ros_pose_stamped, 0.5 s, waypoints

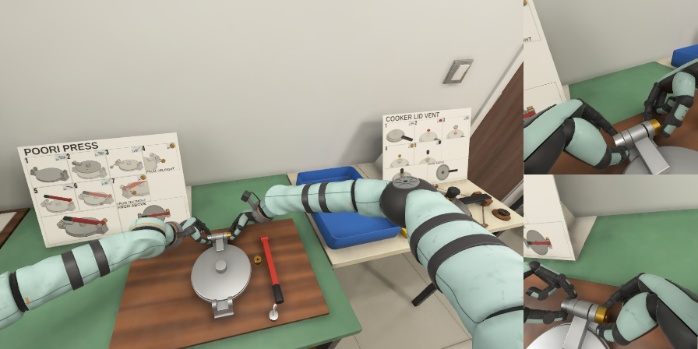R 547 -36 44, -35 75 -57, 83 -3 -55, 10, tips 8 24 104, 15 55 105, 6 37 55. L 550 31 46, -10 -59 -81, -100 4 9, 9, tips 15 -24 104, 13 -53 105, 6 -37 52. Base. Head -13 33. Camera 132 -20 609, 75 -19 -63, -23 -97 2
right_pose: {position: {x: 0.5473, y: -0.0363, z: 0.0441}, orientation: {x: -0.713, y: -0.526, z: -0.093, w: 0.454}}
right_gripper: {position: 0.0099}
right_thumb: {thumb_x: 0.0083, thumb_y: 0.0236, thumb_z: 0.1043}
right_index: {index_x: 0.0154, index_y: 0.0547, index_z: 0.1047}
right_middle: {middle_x: 0.0058, middle_y: 0.0375, middle_z: 0.0551}
left_pose: {position: {x: 0.5500, y: 0.0312, z: 0.0464}, orientation: {x: 0.670, y: -0.674, z: 0.183, w: 0.253}}
left_gripper: {position: 0.0090}
left_thumb: {thumb_x: 0.0149, thumb_y: -0.0236, thumb_z: 0.1043}
left_index: {index_x: 0.0132, index_y: -0.0530, index_z: 0.1051}
left_middle: {middle_x: 0.0057, middle_y: -0.0374, middle_z: 0.0525}
base: {forward: 0.0000, left: 0.0000, turn_left: 0.000}
head: {pan: -0.232, tilt: 0.583}

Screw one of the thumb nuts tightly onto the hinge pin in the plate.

right_pose: {position: {x: 0.5423, y: -0.0283, z: 0.0398}, orientation: {x: -0.699, y: -0.574, z: -0.165, w: 0.394}}
right_gripper: {position: 0.0129}
right_thumb: {thumb_x: 0.0099, thumb_y: 0.0203, thumb_z: 0.1044}
right_index: {index_x: 0.0144, index_y: 0.0555, index_z: 0.1047}
right_middle: {middle_x: 0.0058, middle_y: 0.0365, middle_z: 0.0582}
left_pose: {position: {x: 0.5503, y: 0.0305, z: 0.0458}, orientation: {x: 0.670, y: -0.674, z: 0.183, w: 0.253}}
left_gripper: {position: 0.0000}
left_thumb: {thumb_x: 0.0147, thumb_y: -0.0350, thumb_z: 0.1013}
left_index: {index_x: 0.0138, index_y: -0.0449, index_z: 0.1032}
left_middle: {middle_x: 0.0057, middle_y: -0.0375, middle_z: 0.0524}
